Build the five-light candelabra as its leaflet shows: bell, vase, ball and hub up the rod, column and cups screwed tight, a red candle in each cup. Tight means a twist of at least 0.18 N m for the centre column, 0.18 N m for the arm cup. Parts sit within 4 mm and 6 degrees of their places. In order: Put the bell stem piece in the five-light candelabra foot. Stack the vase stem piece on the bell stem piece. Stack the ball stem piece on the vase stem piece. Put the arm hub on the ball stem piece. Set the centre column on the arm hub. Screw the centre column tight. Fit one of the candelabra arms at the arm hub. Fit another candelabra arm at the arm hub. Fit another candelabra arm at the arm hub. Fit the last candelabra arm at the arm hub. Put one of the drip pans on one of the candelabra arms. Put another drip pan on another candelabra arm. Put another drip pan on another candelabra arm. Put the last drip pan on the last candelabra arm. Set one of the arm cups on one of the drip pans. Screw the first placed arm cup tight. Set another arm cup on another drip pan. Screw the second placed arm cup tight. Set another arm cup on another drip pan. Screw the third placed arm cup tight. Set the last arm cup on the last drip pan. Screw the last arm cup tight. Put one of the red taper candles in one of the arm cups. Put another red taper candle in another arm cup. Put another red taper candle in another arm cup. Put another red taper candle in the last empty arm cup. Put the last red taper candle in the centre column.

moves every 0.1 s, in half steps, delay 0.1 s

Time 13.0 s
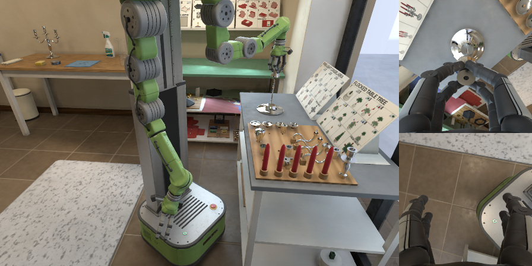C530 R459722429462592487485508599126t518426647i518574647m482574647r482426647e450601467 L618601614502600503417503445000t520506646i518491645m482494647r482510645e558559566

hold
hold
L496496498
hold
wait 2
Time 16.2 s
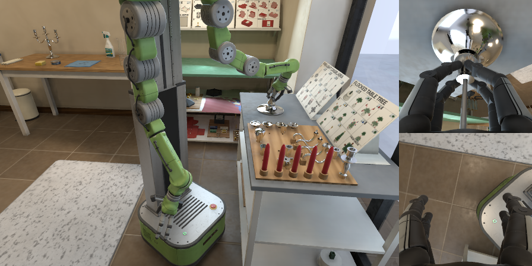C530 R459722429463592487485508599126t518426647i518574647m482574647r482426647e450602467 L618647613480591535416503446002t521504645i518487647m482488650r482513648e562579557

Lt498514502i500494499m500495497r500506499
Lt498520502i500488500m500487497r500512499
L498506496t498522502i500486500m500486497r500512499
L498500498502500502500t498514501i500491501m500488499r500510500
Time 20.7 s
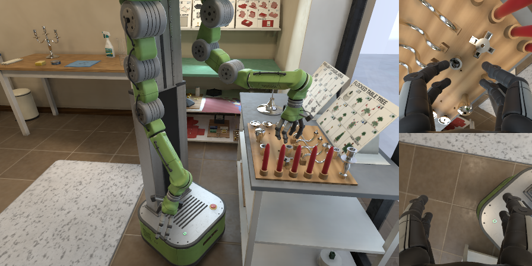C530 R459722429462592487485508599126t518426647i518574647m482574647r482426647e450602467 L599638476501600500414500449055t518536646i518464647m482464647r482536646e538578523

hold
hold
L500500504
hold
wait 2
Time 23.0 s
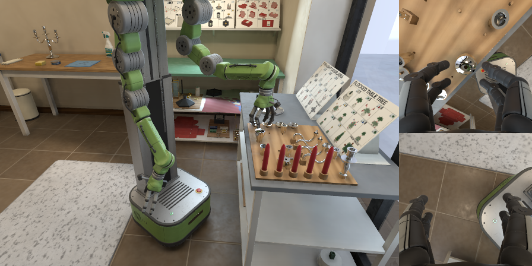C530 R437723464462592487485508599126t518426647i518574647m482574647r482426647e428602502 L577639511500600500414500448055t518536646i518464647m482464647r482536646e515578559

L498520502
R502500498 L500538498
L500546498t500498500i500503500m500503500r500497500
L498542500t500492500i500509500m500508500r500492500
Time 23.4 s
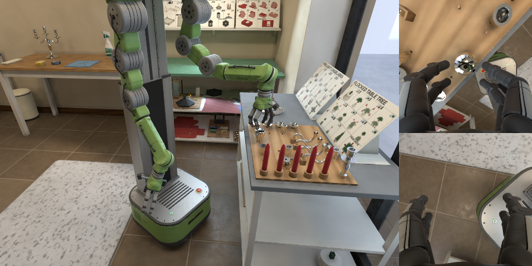C530 R436722465463592487485508599126t518426647i518574647m482574647r482426647e428602502 L577643512500600500414500448055t518536646i518464647m482464647r482536646e515579559

L498530502t500488500i500512500m500512500r500488500
L498514502t500488500i500512500m500512500r500488500
Lt500499500i500503499m500503499r500497499
L498500502t500496498i500510497m500507497r500493497
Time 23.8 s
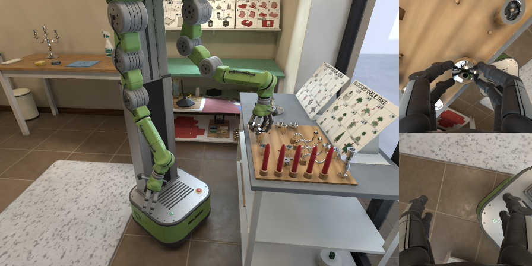C530 R436722465463592487485508599126t518426647i518574647m482574647r482426647e428602502 L577649512500600500414500448038t518526647i518472647m482474647r482526647e515582559

Lt500490496i500519494m500514495r500486495
Lt500485495i500523492m500519493r500481493
Lt500491498i500515496m500509498r500491498
Lm500507498r500492498
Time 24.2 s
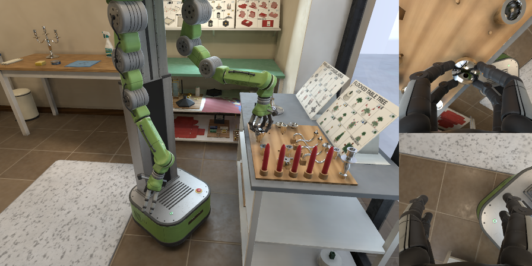C530 R436722464463592487485508599126t518426647i518574647m482574647r482426647e428602502 L577650512500600500414500448036t518526646i518474646m482480644r482521645e515582559

Lt500491497
Lt500490497
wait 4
L500500498
hold
Lt499490497i500516495m500508497r500491497
Li500515496m500507498r500492498
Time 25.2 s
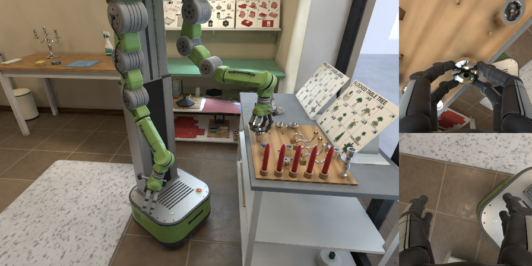C530 R436722465463592487485508599126t518426647i518574647m482574647r482426647e428602502 L577650512500600500414500448036t519526646i518474646m482480645r482521645e515582559

hold
L498486500i500516495m500508498r500491498
L498462502t500488496i500518494m500510496r500489496
L505432510t500486495i501520493m500513495r501487495
L512412527t500485495i501522493m501514495r501486495
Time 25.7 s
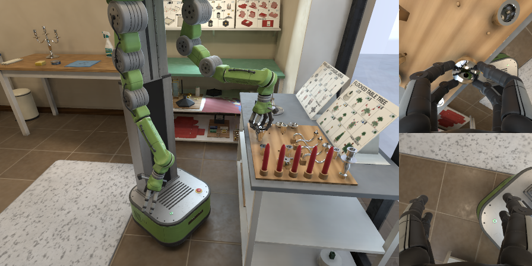C530 R437723464462592487485508599126t518426647i518574647m482574647r482426647e428602502 L577645512500600500414500448036t519526646i518474646m482480645r482521645e515581559

L523406544
L530412560r501487496
L536422570
L541430577
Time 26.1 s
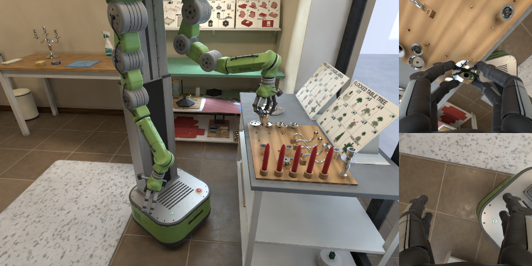C530 R436722465463592487485508599126t518426647i518574647m482574647r482426647e428602502 L582627522501600499414500448035t519526646i518475646m482481644r482520645e516574561

L543438583e523480514
L544446587
L546452591
L546456593
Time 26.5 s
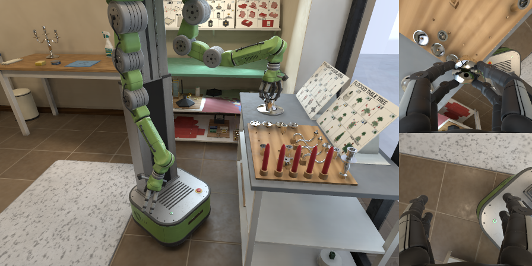C530 R436722465462592487485508599126t518426647i518574647m482574647r482426647e427602503 L591615539500600499414500448035t519526646i518475646m482481644r482520645e519570564

L544458593
L544460593500502500500i501521492m501512495r501487495
L542462593
L542460595i501521493m501512496r501487496e542482525
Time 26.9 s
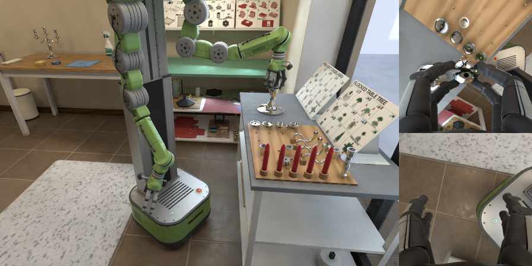C530 R436722465462592487485508599126t518426647i518574647m482574647r482426647e427602503 L601607558500600499414499449035t519526646i518475646m482481644r482520645e526565568

L540460595502500498500i501521493m501512496r501487496
L536460597t499485495i501521493m501512496r501487496
L530460598i501521493m501512496r501487495
L524460600i501521493m501512495r501487495
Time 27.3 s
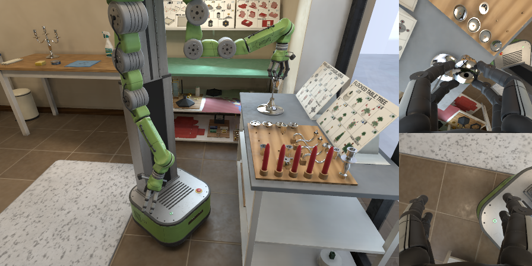C530 R437722465463592487485508599126t518426647i518574647m482574647r482426647e427602503 L610600578500600499414499449035t519526646i518475646m482481644r482520645e535560574

L517462601i501521493m501512495r501487495
L511462603i502521493m502512495r502487495e523464540
L505466603i502521493m502512496r502487496e519464541
L499472604i502521493m502512496r502487496e513468543
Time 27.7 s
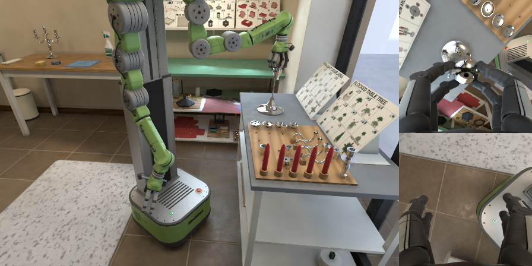C530 R437722465462592487485508599126t518426647i518574647m482574647r482426647e427602503 L614593600500600499414499449035t519526646i518475646m482481644r482520645e542554582

Re498502504 L496482596i502521493m502512496r502487495e511476541
L495486580502502498500i502521493m502512495r502487495
L495492554i502521493m502512495r502487495
L494492524i502521493m502512495r502488495
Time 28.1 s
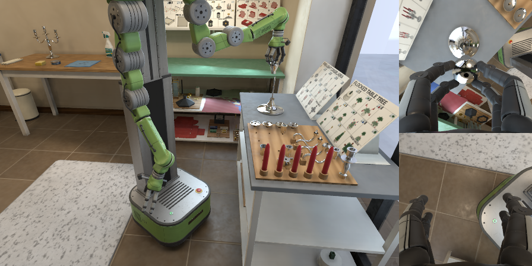C530 R437722465462592487485508599126t518426647i518574647m482574647r482426647e428602502 L614590618500600499413500450035t519526646i518475646m482481644r482520645e544548590

L496496504i502521493m502512495r502488495
Li502521493m502512495r502488495
Li502521493m502512496r502487496
Li502521493m502512496r502487496
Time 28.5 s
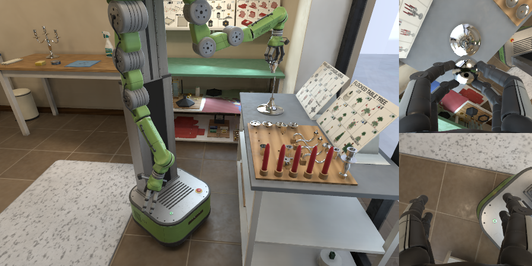C530 R437722465462592487485508599126t518426647i518574647m482574647r482426647e428602502 L613590620500600500413500450035t519526646i518475646m482481644r482520645e545548592

Li502521493m502512496r502487496
L496496500i502521493m502512495r502487495
Li502521493m502512495r502487495
Li502521493m502512495r502488495
Li502521493m502512495r502488495
Li502521493m502512496r502488496
L498496498i502521493m502512496r502487496
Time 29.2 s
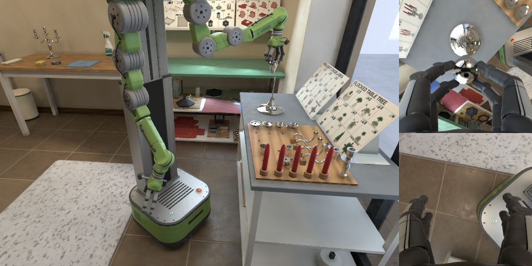C530 R437722465462592487485508599126t518426647i518574647m482574647r482426647e428602502 L613590620500600500413500450035t519526646i518475646m482481644r482520645e545548592

L509502487500500504500i502521493m502512496r502487496
L518508473499500510500i502521493m502512496r503487496
L520516473499500510500i503521493m503512495r503488495
L513520481i503521493m503512495r503488495
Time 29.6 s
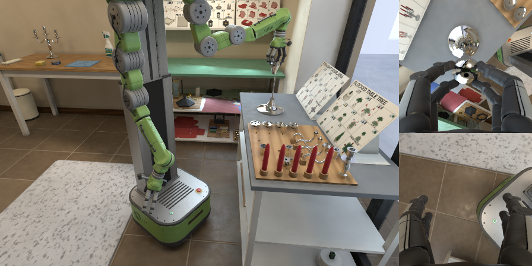C530 R436722465462592487485508599126t518426647i518574647m482574647r482426647e428602502 L616591616496600500414496450035t519526646i518475646m482481645r482520645e547547591

L505514490i503521493m503512495r503488495
Li503521493m503512496r503488496
Li503521493m503512496r503487496
L496494500498500500500i503521493m503512496r503487496
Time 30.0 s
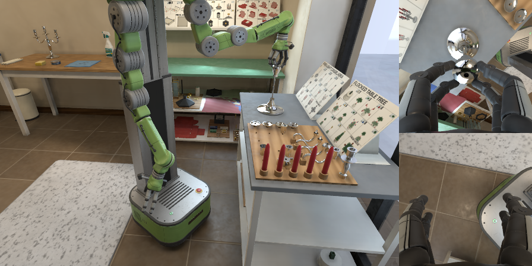C530 R437722465462592487485508599126t518426647i518574647m482574647r482426647e428602502 L618594615495600500414495450035t519526646i518475646m482481644r482520645e549548590

Li503521493m503512495r503487495
Li503521493m503512495r503488495
Li503521493m503512495r503488495
L496498500i503521493m503512495r503488495
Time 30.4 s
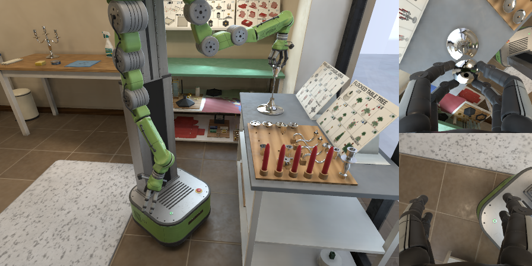C530 R437722465462592487485508599126t518426647i518574647m482574647r482426647e428602502 L618594615494600499414494450035t519526646i518475646m482481644r482520645e550547591

L496500502t498485495i503521493m503512496r503488496
L496508502i503521493m503512496r503488496
L498514500i503521493m503512496r503488496
L498512498i503521493m503512495r503488495
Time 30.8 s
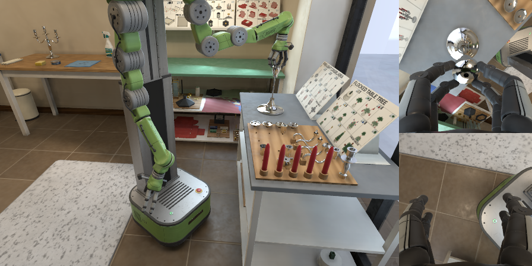C530 R437722465462592487485508599126t518426647i518574647m482574647r482426647e428602502 L617595615494600499414495450035t518526646i518475646m482481645r482520645e550548591

Lt499485495i503521493m503512495r503488495
Li503521493m503512496r503488496
Li503521493m503512496r503488496
L498508500i503520493m503512496r503488496
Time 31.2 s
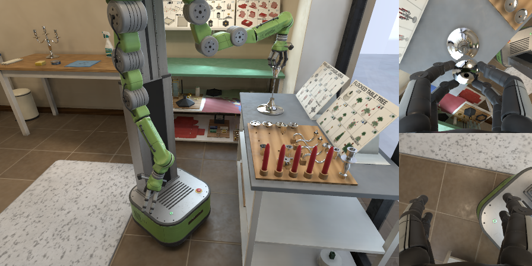C530 R436722465463592487485508599126t518426647i518574647m482574647r482426647e428602502 L617595615495600499414495450035t518526646i518475646m482481644r482520644e550548591

L498502500i503520493m503512496r503488496
L498494500i503520493m503512496r503488496
L496480502i503520493m503512496r503488496
L492468505502500496500i503520493m503512496r503488496
L481466517503500492500i503520493m503512496r503488496
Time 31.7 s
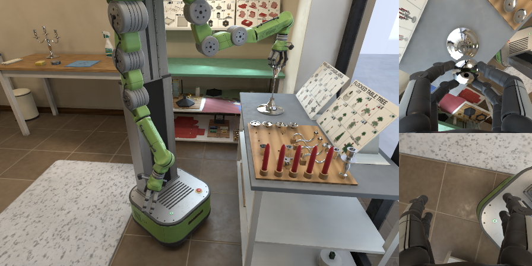C530 R437722465462592487485508599126t518426647i518574647m482574647r482426647e428602502 L617595615494600499414494450035t518526646i518475646m482481644r482520645e550547591

L474476524501500490500i503520493m503512496r503488496
L481484521i503520493m503512495r503488496
L491492507500500498500i503520493m503512495r503488496
Li503520493m503512495r503488496
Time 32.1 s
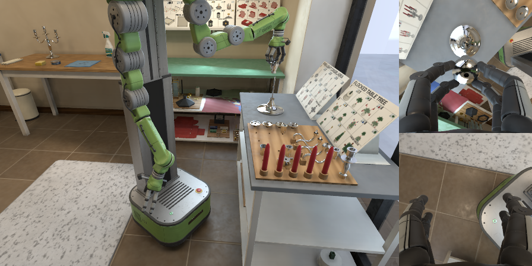C530 R436722465463592487485508599126t518426647i518574647m482574647r482426647e428602502 L614590619500600499413500450035t518526646i518475646m482481644r482520645e545547592

Li503520493m503512496r503488496
Li503520493m503512496r503488496
L496496500i503520493m503512496r503488496
L501500492i503520493m503512495r504488496
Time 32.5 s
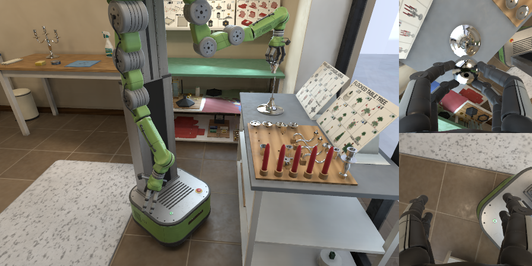C530 R437722465462592487485508599126t518426647i518574647m482574647r482426647e428602502 L615590619499600500413499450035t518526646i518475646m482481644r482520645e545547591

L509506481504500502500i504520493m503512495r504488496e515508491
L514514475504500504500i504520493m504512495r504488496e519510489
L511518481504500504500i504520493m504512496r504488496
L505516488i504520493m504512496r504488496
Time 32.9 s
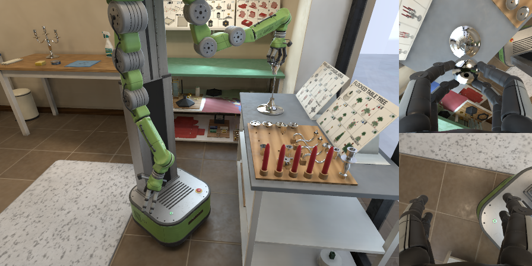C530 R436722465462592487485508599126t518426647i518574647m482574647r482426647e427602503 L616592616498600501413499450035t518526646i518475646m482481644r482520645e547548590

Li504520493m504512496r504488496
L496498500i504520493m504512495r504488496
Li504520493m504512495r504488496
Li504520493m504512495r504488496
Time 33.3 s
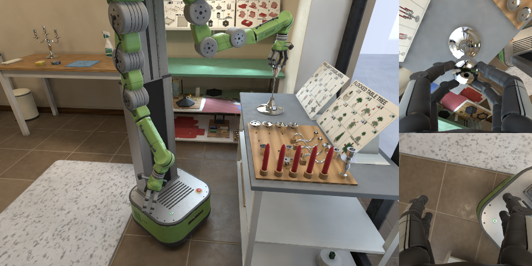C530 R437722465462592487485508599126t518426647i518574647m482574647r482426647e427602503 L617594615497600502413498450035t518526646i518475646m482481644r482520645e548550589

Li504520493m504512496r504488496
Li504520493m504512496r504488496
L498498500i504520493m504512496r504488496
L498500500i504520493m504512495r504488496
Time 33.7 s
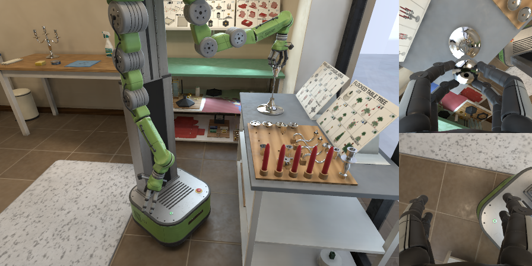C530 R437722465462592487485508599126t518426647i518574647m482574647r482426647e427602503 L617594615497600502414498450035t518526646i518475646m482481644r482520645e548550589

L498506500i504520493m504512495r504488496
L498512500i504520493m504512495r504488496
L496510498i504520494m504512496r504488496
Li504520494m504512496r504488496
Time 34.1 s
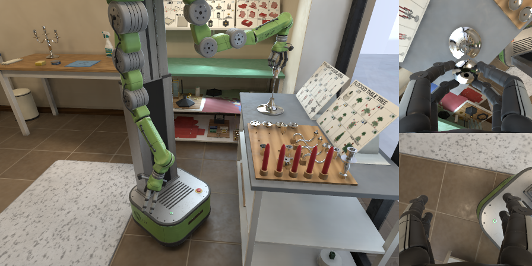C530 R437722465462592487485508599126t518426647i518574647m482574647r482426647e427602503 L618597615497600502414498450035t518526646i518475646m482481644r482520645e548551589

Li504520494m504512496r504488496
Li504521493m504512495r504488496
Li504521493m504512495r504488496
L498496500i504521493m504512495r504488496
L498504500i504521493m504512496r504488496
L498520500i504521493m504512496r504488496
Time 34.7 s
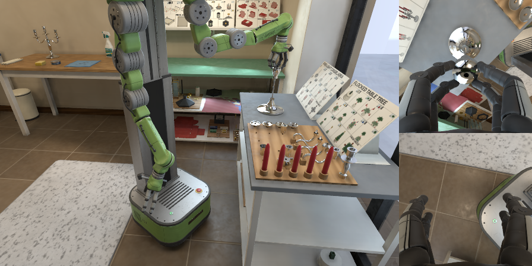C530 R437722465462592487485508599126t518426647i518574647m482574647r482426647e427602503 L618597615497600502413498450036t518526646i518475646m482481644r482520645e548551589

L496542500i504521493m504512496r504488496
L496560500i504521493m504512495r504488496
L498572500i504521493m504512495r504488496
L498576500i504521493m504512495r504488496
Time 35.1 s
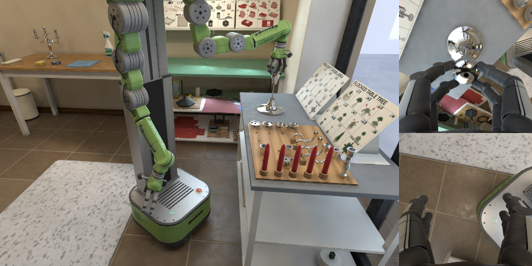C530 R437722465462592487485508599126t518426647i518574647m482574647r482426647e427602503 L618607615496600502414498450036t518526646i518475646m482481644r482520645e548556589

L498576500i504521493m504512496r504488496
L498576500i504520493m504512496r504488496
Re500498500 L498570498i504520493m504512496r504488496e494542498
L496556498i504520493m504512495r504488496
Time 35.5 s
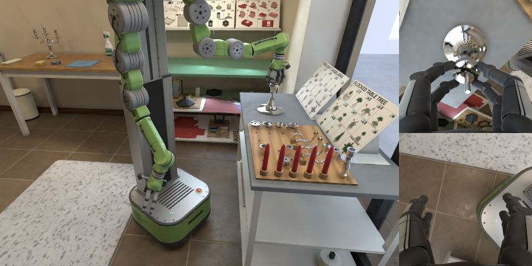C530 R437722465463592487485508599126t518426647i518574647m482574647r482426647e427602503 L618624615496600502414498450035t518526646i518475646m482481645r482520645e547564589

L498536500t499492498i502511497m502506498r502494498
L498516500t500501500i500501500m500501500r500500501
Li500499500m500499500r500501500
Lt500501500i500498500m500498500r500502500
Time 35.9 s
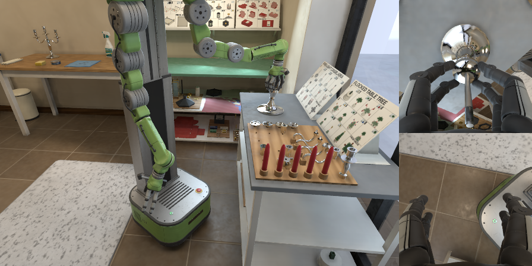C530 R436722465462592487485508599126t518426647i518574647m482574647r482426647e427602503 L618631615497600502413498450038t519528646i518474646m482481645r482521645e547569589

Lt500501500i500498500m500498500r500502500
Lt500502500i500498500m500497500r500503500
Lt500506500i500495500m500489501r500510501
Lt500507500r500512501
Lt500504500m500491501r500511501
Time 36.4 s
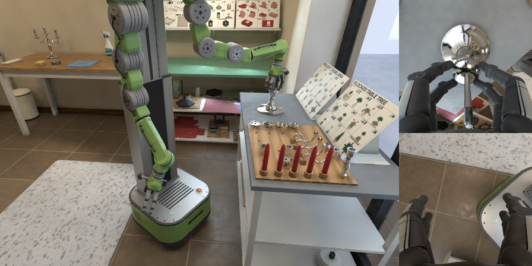C530 R437722465462592487485508599126t518426647i518574647m482574647r482426647e427602503 L618631615497600502413498450044t519531646i518471646m482476645r482525646e547569589

Lt500500501r500505501
Lr500501500
Lr500499500
Lt500499500
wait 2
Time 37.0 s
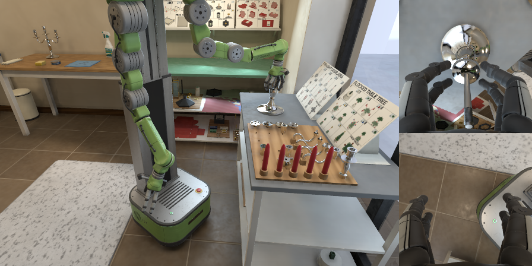C530 R437722465462592487485508599126t518426647i518574647m482574647r482426647e427602503 L618631615497600502413498450050t519533647i518468646m482468646r482534647e546569589

L498472500m500499501
L498448498
L501440490500494498500
L503446480500488500500
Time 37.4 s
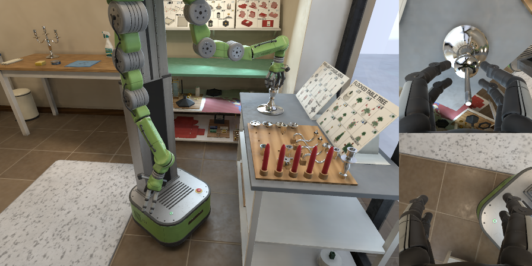C530 R437722465462592487485508599126t518426647i518574647m482574647r482426647e427602503 L618624615497600502414499449050t519533647i518468646m482467647r482533647e546567589

L518454467498476500500
L535462458498466500500t500497500i500502501m500503500r500497500
L543478449498462500500t500495500i500504501m500505500r500495500
L542492445500462498500i500504500r500495500
